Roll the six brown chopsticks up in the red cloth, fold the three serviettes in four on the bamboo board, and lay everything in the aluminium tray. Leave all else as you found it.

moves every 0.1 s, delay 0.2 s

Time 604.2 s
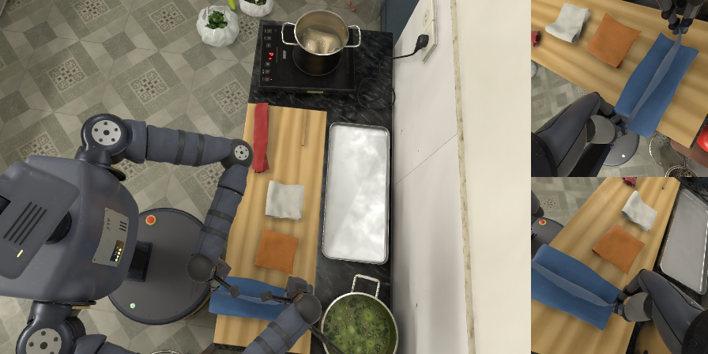C572 R519795250481589460517544588000t513539625i517549625m507545562r490543556l478542551e468723199 L464795259473581447451442435000t515460625i517448626m507455563r490457556l478458551e482738345

R502511505495501501500 L503511506e494512506
R503512504496498500500 L503511506500498500500e494512507
R503513505496496500500 L503512506500497500500
R503513505496494500500 L504512505
R503510504497494499500 L504510504500499499500
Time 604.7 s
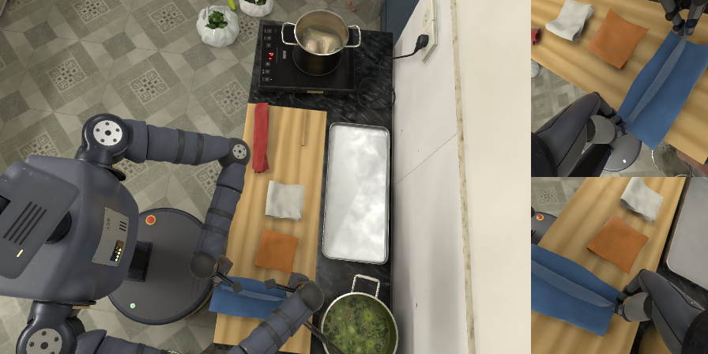C572 R520801253477585452519552583000t513539625i517549625m507545562r490543556l478542551e470725208 L465802263475582449452444433000t515460625i517448626m507455563r490457556l478458551e479743348

R502507502498496499500 L503507503500499499500
R501504501 L501504502500499500500
hold
hold
hold
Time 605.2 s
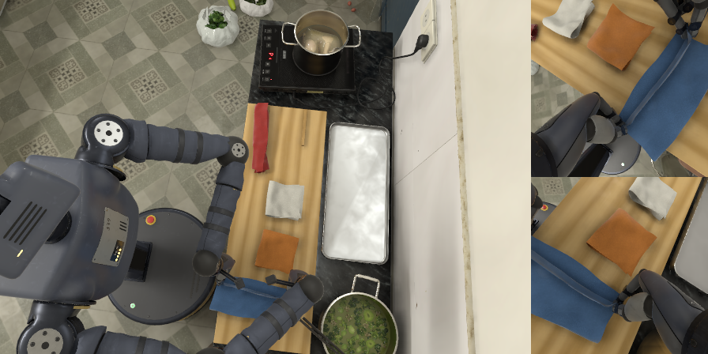C572 R521805254481583447513556582000t513539625i517549625m507545562r490543556l478542551e471728214 L467806265477582448454444432000t515460625i517448626m507455563r490457556l478458551e478745350

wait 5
R500500501 L500500501
R500500502502500500500 L500500502
R501500504504500500500 L500500503500501499500
R501500504504501501500 L499501504501502499500
R501500505504501501500 L499501504
R501500505505501500500 L500501504501501500500
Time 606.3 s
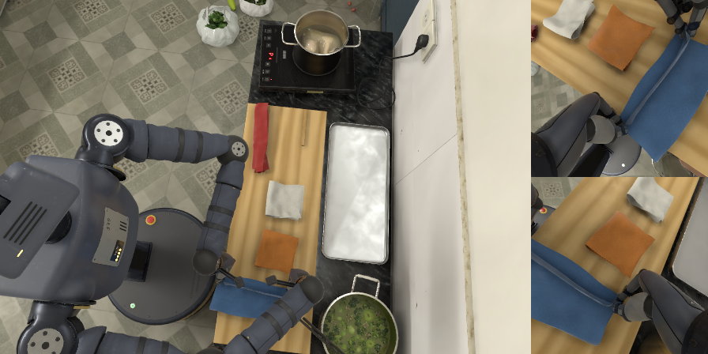C572 R522806255481585450513552584000t513539625i517549625m507545562r490543556l478542551e471728213 L467806266477583449452444432000t515460625i517448626m507455563r490457556l478458551e478745351

R501500504504501500500 L500501503
R501500502503500500500 L500501503500501500500
hold
hold
hold
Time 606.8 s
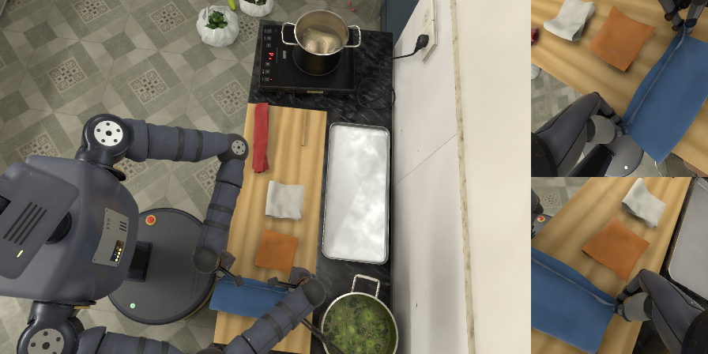C572 R522806257479587456514547587000t513539625i517549625m507545562r490543556l478542551e471730213 L467806267476583450451445432000t515460625i517448626m507455563r490457556l478458551e478745352

R500500500
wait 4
R500500501501501501500 L500499500501500499500
R500499503t503510497i501494498m500500502r500500501l500500501 L500499501501501499500t500491496i501508497m500500501r500501501l500500501
R500499503502500501500t503502498i500504500m500499506r500499502 L500499501t500499498i500499499m500501505r500501502l501502503
R501499503502500500500t502494499i498511501m500497508r500498505l501498505 L501499501501500499500t500507499i499490500m500501509r500502505l501502505
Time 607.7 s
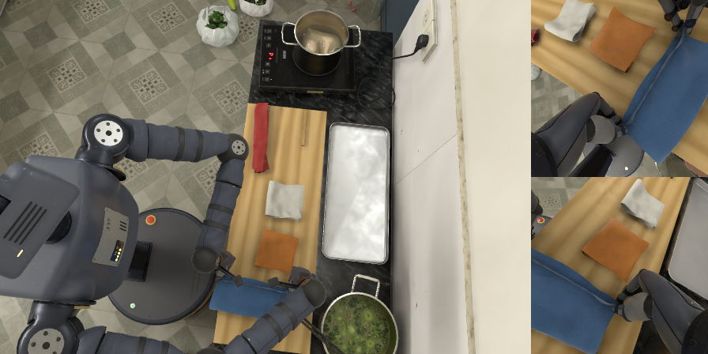C572 R522806258479588457514546587000t513539625i517549625m507545562r490543556l478542551e471730213 L467806268476583450451446432000t515460625i517448626m507455563r490457556l478458551e478745352

R501500503502501500500t503492499i498516501m499500507r500498508l501498504 L501498501501500499500t500507499i498484501m499499507r500502509l501502507
R500499503502501501500t502492500i498516500m499500506l500499503 L501499501501501499500t500508500i498484500m499500506
R500499503502500501500t500496500i499506499r500499505l500500502 L500499501t500504500i500495499m500500502
R501499503502500501500m500500502r500500502 L500499501501501500500t500501500i500501499l500500502
R501499503i500498500m500500501l501500502 L501499502501501499500i500503500m500501501
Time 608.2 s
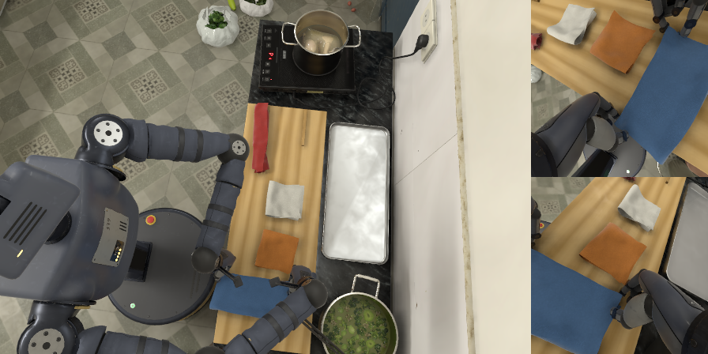C572 R522805260477589461514543589008t515531624i515564626m506544573r490541564l478540556e470730214 L467806268477585452449448432009t515469624i515435626m506455573r490460565l479461558e479744352

R500499504502501500500i500499500r500500501 L502499503501501499500
R500498506503502500500l500500502 L502499505501502499500
R501498507503502501500i500499500 L502498507502503499500
R501498508503502501500 L502498508502503499500
R500499508503502501500l501499501 L503499507502503499500
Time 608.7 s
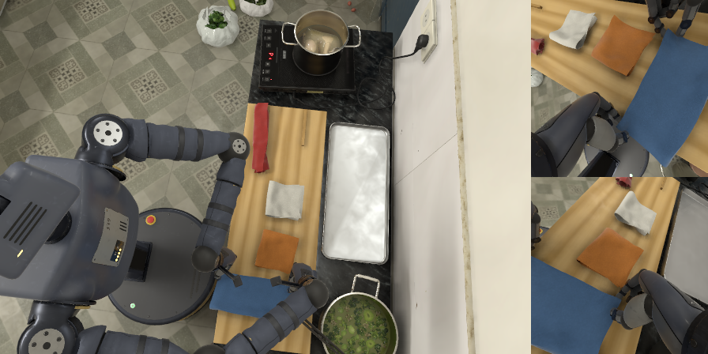C572 R523805262475590465516540590007t515531624i515563625m506544574r490540566l478540559e470731215 L468805270477586454446450433007t515469624i515437626m506457574r490460566l479461560e479743352

R500499506502502501500 L502499506502502498500
R500498504502502500500 L501499504501502498500
R498494503503503500500 L500497504501504499500
R495490502503506501500e498495486 L499494505501507498500
R491484501504509501500e497491477 L499489507501510497500
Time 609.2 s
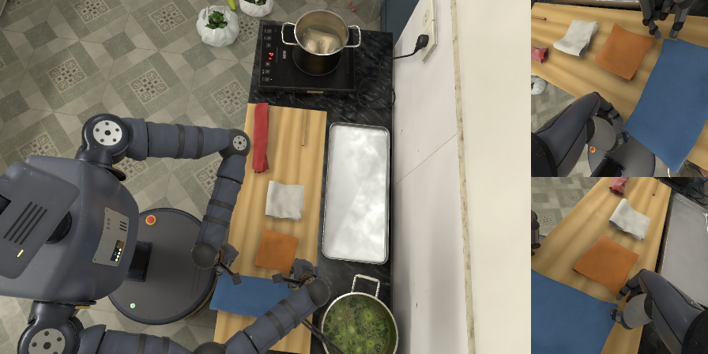C572 R523804266473591469518536592007t515531624i515562625m506544574r490540566l479539560e471732216 L469805273477588458442453434007t515469624i515437626m506457574r490460566l479461560e480741354

R488480501506511501500 L498486509501513496500
R486480498506512501500 L498486509501514496500
R484484494506513501500 L498489508501514496500e505484507
R482489490506513501500 L498492505501514495500
R480493486506513500500 L499494503500514495500
